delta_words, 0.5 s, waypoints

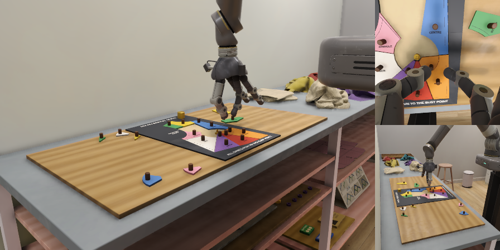R 129 233 1015, 3 100 3, 77 -4 64, 22, tips 0 -24 176, 30 123 158, 0 21 178, -30 124 157. Base. Camera 315, -1 26 96, 100 3 0

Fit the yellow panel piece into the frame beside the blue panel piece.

R right 5 up 17 away 110 ccw 36 open 1t500500500i500502499m500500500r500500500 B500500500
